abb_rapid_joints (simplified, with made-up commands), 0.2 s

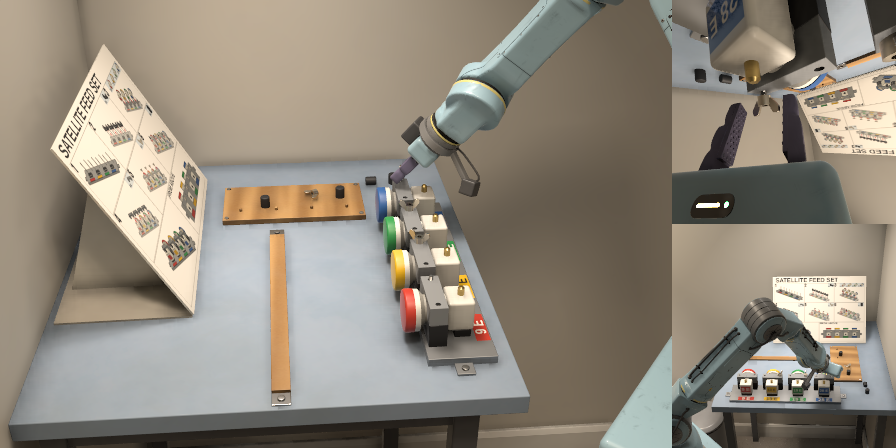R joints 33 41 26 109 -44 -3 16, 651 -95 95, 61 13 -78, -21 98 0, 40. Torso joints 512. Base. Camera -3 929 692, 53 -69 -49, -80 -61 -1
MoveAbsJ [33.2,41.2,26.2,109.1,-44.0,-2.6,15.6], v10, fine, tool0;
g_MoveTo 40.5;
Set_torso [511.7];
Set_base [0.0,0.0,0.0];

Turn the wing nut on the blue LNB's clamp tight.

MoveAbsJ [37.1,43.8,35.4,103.1,-47.1,18.1,6.7], v200, fine, tool0;
Set_base [-0.1,0.1,0.0];
